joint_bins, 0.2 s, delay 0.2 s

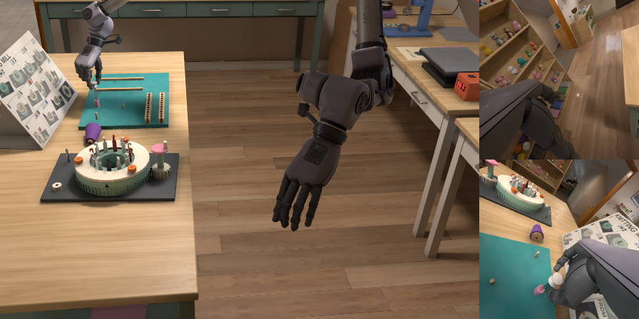R joints -17 60 48 126 -46 -88, 239 -691 114, 1 1 -100, 97 25 1, 19, tips 15 22 124, 23 70 125, 5 43 74, -11 40 66, -27 38 60. L joints 24 25 91 24 -78 0, 592 425 327, 0 0 -100, -100 0 0, 96, tips 15 12 123, 26 -105 124, 5 -106 125, -16 -106 122, -40 -102 103. Torso joints 787. Base. Camera 1295 816 947, -66 -51 -55, -62 78 3

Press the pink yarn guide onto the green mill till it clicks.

128 128 128 128 128 128 33 128 133 128 128 125 128 128 128 128 128 128 128 128 128 128 128 128 128 128 128 128 255 128 128 128 128 128 128 128 128 128 128 128 128 128 128 128 128 128 128 128
